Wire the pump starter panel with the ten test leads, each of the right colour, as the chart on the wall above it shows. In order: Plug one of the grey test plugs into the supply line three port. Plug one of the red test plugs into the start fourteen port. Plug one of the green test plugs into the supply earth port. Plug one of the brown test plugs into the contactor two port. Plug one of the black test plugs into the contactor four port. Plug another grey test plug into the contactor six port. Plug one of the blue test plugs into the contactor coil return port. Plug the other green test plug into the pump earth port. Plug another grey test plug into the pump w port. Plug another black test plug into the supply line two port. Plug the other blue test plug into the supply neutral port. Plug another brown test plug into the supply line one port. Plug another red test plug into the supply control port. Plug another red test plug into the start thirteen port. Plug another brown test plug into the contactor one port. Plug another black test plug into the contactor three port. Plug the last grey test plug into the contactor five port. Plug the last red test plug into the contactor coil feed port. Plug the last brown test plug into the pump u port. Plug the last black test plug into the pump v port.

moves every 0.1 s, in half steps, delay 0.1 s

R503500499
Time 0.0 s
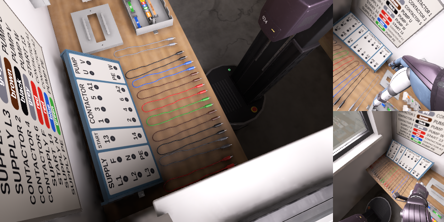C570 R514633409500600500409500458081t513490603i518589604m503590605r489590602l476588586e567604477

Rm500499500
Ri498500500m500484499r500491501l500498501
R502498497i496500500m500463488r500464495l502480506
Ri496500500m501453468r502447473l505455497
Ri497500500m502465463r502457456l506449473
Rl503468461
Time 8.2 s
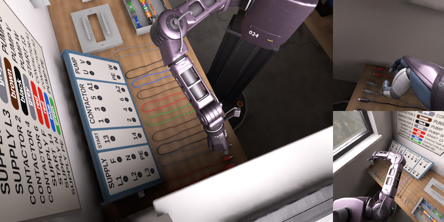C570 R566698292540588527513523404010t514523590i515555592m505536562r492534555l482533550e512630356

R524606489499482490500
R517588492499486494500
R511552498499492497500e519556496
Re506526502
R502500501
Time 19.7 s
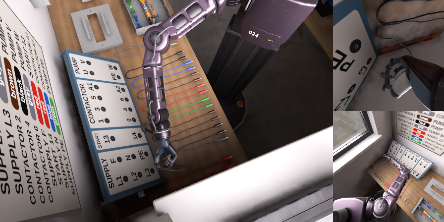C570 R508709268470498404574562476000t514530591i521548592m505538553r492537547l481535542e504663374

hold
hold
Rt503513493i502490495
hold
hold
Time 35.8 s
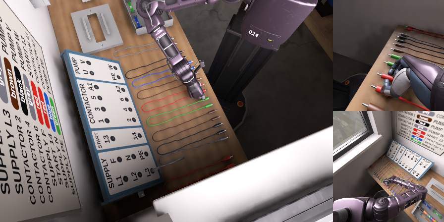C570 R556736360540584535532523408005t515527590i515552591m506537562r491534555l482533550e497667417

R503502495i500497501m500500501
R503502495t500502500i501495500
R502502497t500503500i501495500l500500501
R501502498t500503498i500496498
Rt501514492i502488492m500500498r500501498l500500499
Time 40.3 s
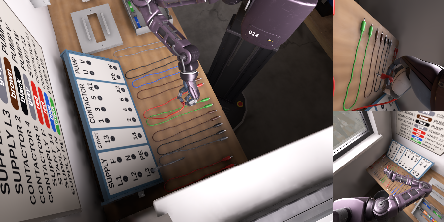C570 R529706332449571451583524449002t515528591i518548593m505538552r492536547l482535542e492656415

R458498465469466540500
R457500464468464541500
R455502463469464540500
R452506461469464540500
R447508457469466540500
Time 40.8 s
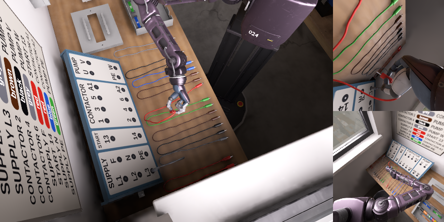C570 R517705321451535420584542466003t516528592i516548592m505538552r492536547l482535542e493656418

R442512454469466540500t502514492i502488493
R435518453470468538500
R431530452477474528500
R427538454485484519500t502515491i502487491
R435540460t502518489i503484489
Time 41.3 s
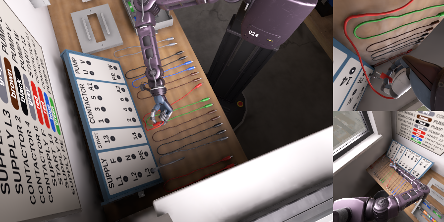C570 R502709310469502405577559476003t517528591i516548592m505538552r492536547l482535542e494662416

R451536472t502520487i503483487
R474522485t502522485i505481486
hold
Rt501520487i504483488
Rt501515491i503487492r499501499
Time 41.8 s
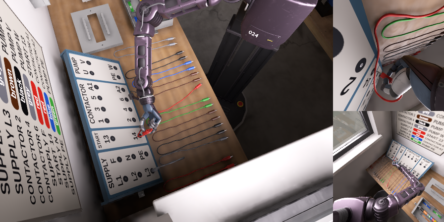C570 R493715305470500405576561476002t517528591i515548592m505538552r492536547l482535542e496668410

R502500501t501514492i503488493r499501500
R502500501499500502500
R500502500497500508500t500514492
R499504497492500516500
R499504497490500519500
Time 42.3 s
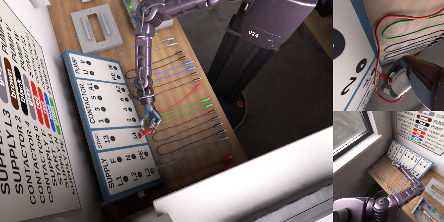C570 R493716305470498405574563475002t517528591i515548592m505538552r491537547l482535542e497669410

R499504497491500521500
R498502499493500514500
R499502497
R499504497499500502500
R498504499
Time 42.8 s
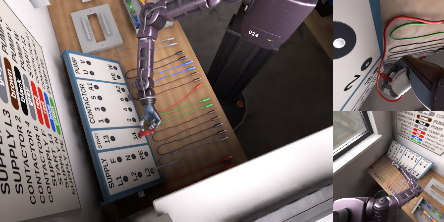C570 R492717304471488405566569471002t517528591i515548592m505538552r491537547l482535542e500674411

R498504499
hold
R498502499
hold
R498502499
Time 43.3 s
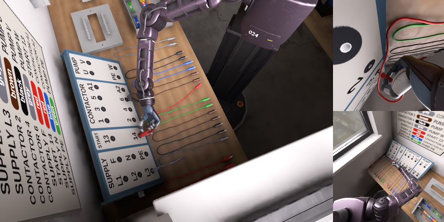C570 R491718304471488405566569471002t516528591i515548592m505538552r491537547l482535542e500675410

R498504499
hold
Rt501516490i503485490
Rt502519488i504483488
Rt502521486i504481486
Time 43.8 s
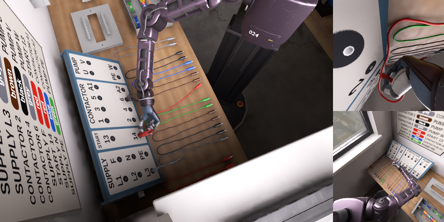C570 R491718304471488405566569471002t515528591i515548593m505538552r491537547l482535542e500675410

Rt503523484i505479483
R498500499504502498500t504527478i506475477
R498502499510506492500
R497502498514508486500t505529477i507474476
R497502498518510483500t505528477
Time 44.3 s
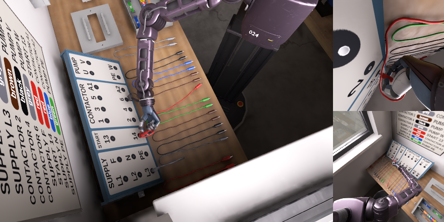C570 R491718304468493405568568472002t515529591i515549593m505538552r491537547l482535542e499674410

R492504497517510485500
R487508498513508492500
R482510498508506496500
R479514498
R479514496
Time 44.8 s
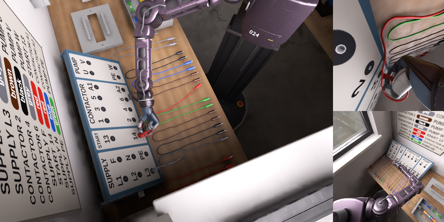C570 R489719303463505407572565475001t513530590i515549593m505538552r491537547l482535542e496667406

R476516496503502499500t506526479i507473475
R473516497
hold
R485508497
R500502500
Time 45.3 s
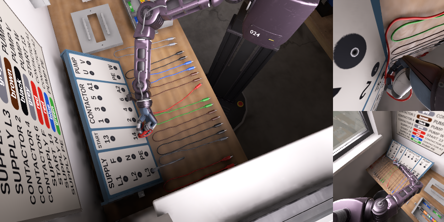C570 R488720303463506407573564475000t511532589i515551593m505538552r491537547l482535542e496667405

R507500500
R507500500
hold
hold
R506500502t506524482i507473478m500500501r500499501l500500501
R508498503t504515491i504482488m500499504r500498503l501499503
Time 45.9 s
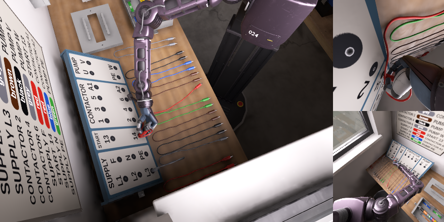C570 R488720303462506408572565475000t512531590i515551593m505538552r491537547l482535542e496666406

Rt503501499i501496497m500499507r501497504l501498506
R507496500t502495501i500503499m500499509r500499504l500499504
R513488499495496497500t502495500i500504499m500499504r500499503
R518480498493492493500t501495500i499505500m500500503l500500501
Ri500502500r500500502l500500501
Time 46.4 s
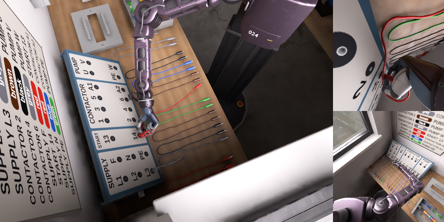C570 R490718303464505407573563475006t515526591i515553592m505536561r491534552l481534548e496667407

Rt500499500r500500502l500500501
R503498499t500501500i500499500l500500501
Rr500500502
Rl501500501
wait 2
Rt500504500i501495500l500499501
hold
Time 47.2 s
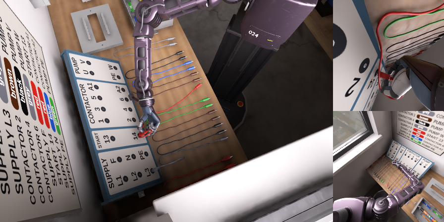C570 R491717303466505406575561475007t515525591i515553592m505536562r492534555l482533550e496666407

Rt500501500i501495500
Rt500498499i500499499
Rt501509495i502490494m500500499r500500499l500500499
Rt503521487i504482486m500500497r500500497l501500498
Rt504527481i505477480
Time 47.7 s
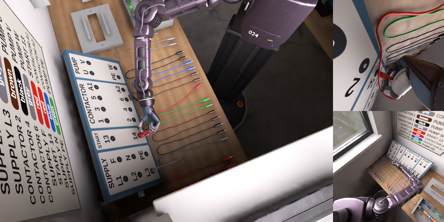C570 R491717303466505406575561475003t515527590i516548591m505536562r492534555l482532550e496666407

Ri505477480m500500497l501501498
R500500500501500498500m500500497r500500498l501500498
R494502498504502498500t504526482r500500498
R487504498i506476480m500500497r500500498l500500498
R482508498504504501500i506475480r500500498l500500498
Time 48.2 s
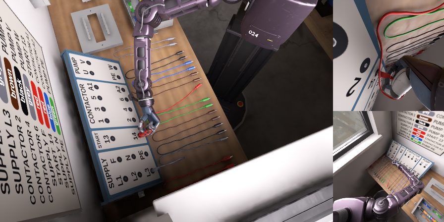C570 R491717303466506406576561476000t514530589i515548591m506537557r492534552l483533547e496666406

R478512497
R473514497m500500498r500500498l500500498
R467514495
R464516496502502501500
R464516496m500501499r500501499l500501499
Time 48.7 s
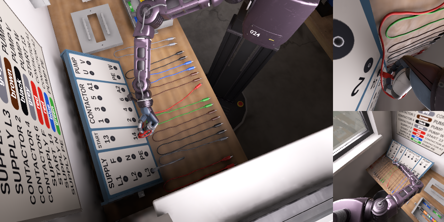C570 R490717302465507407576561476000t511531588i515550591m506537554r492534549l482533544e496666404

R470516495
R485510497
R503504499501502503500t508521486i507472478r500501499l500501499
R512500501
R511500502
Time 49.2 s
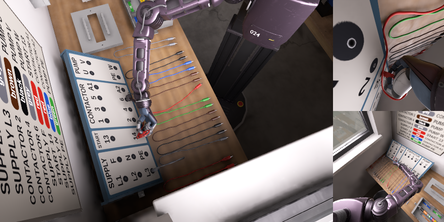C570 R488718302464508407576561476000t512533587i515551592m506538553r492535548l482534543e495666405

hold
hold
hold
R503498499
hold
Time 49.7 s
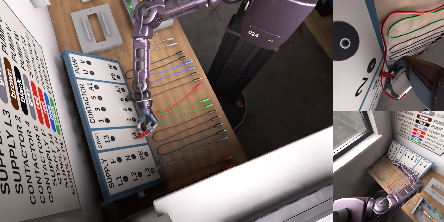C570 R489718302464507407575561476000t513532588i515550592m506538553r492535547l482535543e495665405

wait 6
Rt506523484r499501500
Rt505520487i506475481m500500501l500500501
R506500502t504509496i503487492m500499504r500498502l501499503
Rt502496502i500501499m500500505r500499505l501498506
R504500501t502492503i500506500m500499507r500499507l500499504
Rt502492503i499507500m500500506r500500507
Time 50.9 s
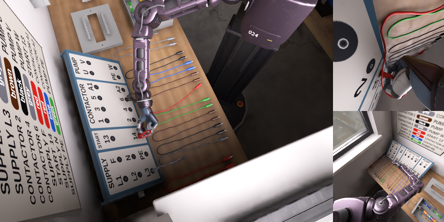C570 R489718302464507407575561476001t513530589i515550592m506537556r492534549l482533545e495665405

Rt501493502i499505500m500500502r500500505l500500501
Rt500498500i499501500m500500503r500500504l501500501
Rm499500503
Ri500499500l500500501
R504498498t500501500m499501504l500500501
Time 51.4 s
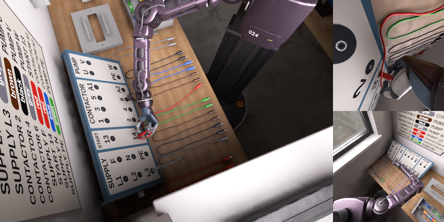C570 R489718303464507407575561476011t514522591i514556592m505536561r492534557l482533549e495666405

Rt500501500m500501503r501500500l500500501
R504498498m500501503r500500499
R506494502
R512492510
R521486523r500500499
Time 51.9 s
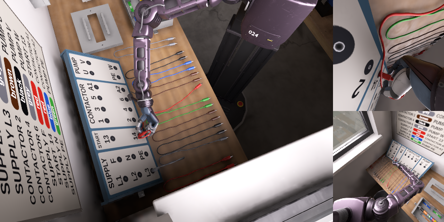C570 R490718303464507407575561476010t514523591i514556592m505537564r492534557l482533550e495665406

R531478540m500500499
R538474554m500500498
R542476566
R544478572
R544476575
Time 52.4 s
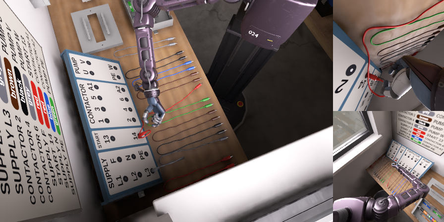C570 R497713313464508407575561476010t514524591i514556592m505537563r492534556l482533550e494661417

R547464567
R550446552
R551434536504504491500
R546436525513514477500
R537448520521520464500
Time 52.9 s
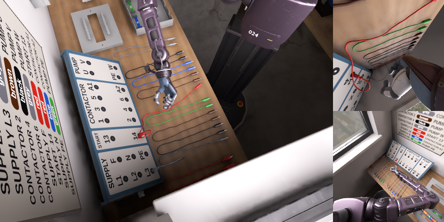C570 R509701329462511408577559475010t514524591i514555592m505537562r492534556l482533550e494650432

R531462515526524457500
R527476513528526454500
R527484513529528452500
R528488512529526452500
R529492510529526452500
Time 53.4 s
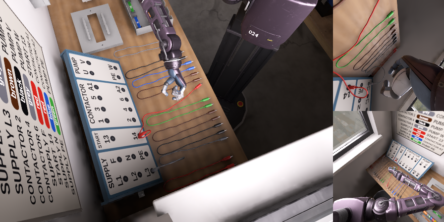C570 R516695334454546424588534467010t514524591i514555592m505537562r492534556l482533550e493644432

R531496508529526452500
R531502508529528452500
R531506508529528452500
R532508509529528452500
R531512511528526454500
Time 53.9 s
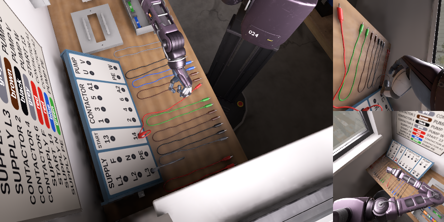C570 R523695337464576447588509453010t514524591i514555592m505537562r492534556l482533550e492645429

R533516512528526454500
R534520510528526454500
R536522512528528454500
R537526513528528454500
R539530514528528454500
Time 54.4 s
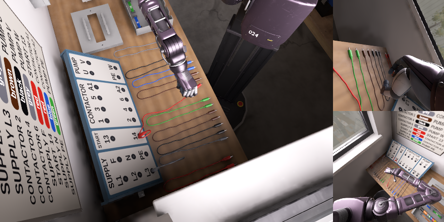C570 R532700341490596474574490434010t514524591i514555592m505537562r492534556l482533550e492647425

R539534514529526452500
R541538515529526452500
R541544515528526454500
R539548516527528456500
R538556515525524459500
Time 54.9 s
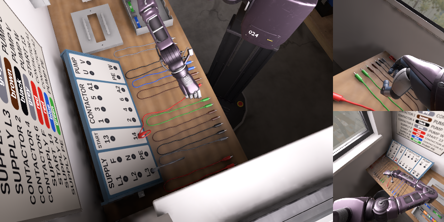C570 R543710346531595498548483414010t514524591i514555592m505537562r492534556l482533550e493654423

R533564512521520464500
R523552508514514476500
R512526503
R504506501
hold
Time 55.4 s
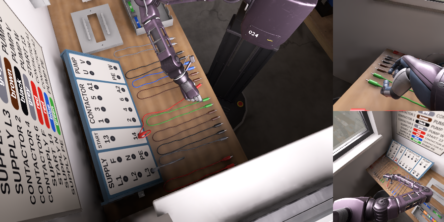C570 R549721348551586505533486407010t514524591i514555592m505537562r492534556l482533550e494660422

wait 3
R503498499
hold
R503498499
hold
hold
R506504499
R523524501
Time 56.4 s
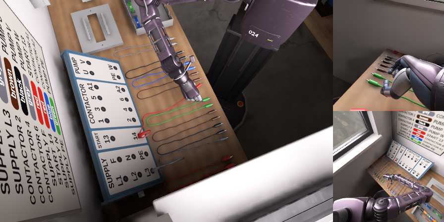C570 R549721348551586505533486407010t514524591i514555592m505537562r492534556l482533550e494660422

R543548504
R547558505
R541556503
R525546502
R513536502
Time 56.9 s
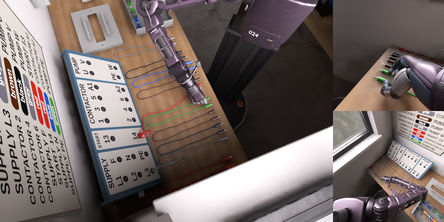C570 R558732349551586505533486407010t514524591i514555592m505537562r492534556l482533550e496667419

R506520502
hold
R503500499
Rt500502500i500498500
Rt500506497i501493497m500500499r500500499
R501500498t500503500i500497500m501500500
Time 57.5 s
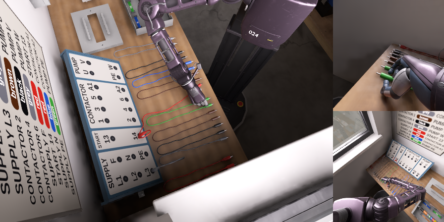C570 R559736350551586505533486407009t514524591i515554592m505537562r492534556l482533550e498670417

Rt501508496i502491496m500500499r500500499l500500499
R503500499t500499501i500501501m500500501r500500501l500500501
Rt501505498i501494497m500500499r500500499l500500499
Rt501506497i501492496m500500497r500500497l501500498
R503500499t501506497i501493497r500500497
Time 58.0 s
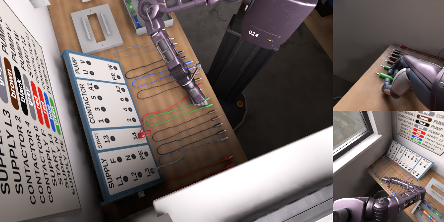C570 R559736349551586505533486407003t515528590i515550591m505537562r492534555l482533550e498670417

Rt501511494i502488494m500500497r500500498l501500498
Rt501516491i503485491m500500497r500500498l500500498
R503502499t502519489i502483489r500500498
Rt503523485i501480485m500500497r500500498l500500498
Rt504523484i503479484r500500498
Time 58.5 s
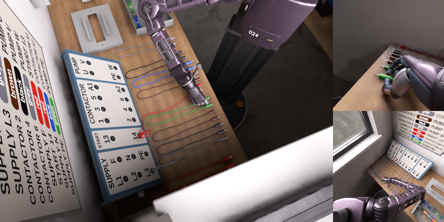C570 R559736349551586505533486407002t514528590i517549591m505537556r492534551l482533546e498670417

Rt504525482i504477482m500500498r500500498l500501498
Rm500501498r500501498
hold
hold
Rt503520487i503481487l500501499
Rt501507496i501493496l500500499
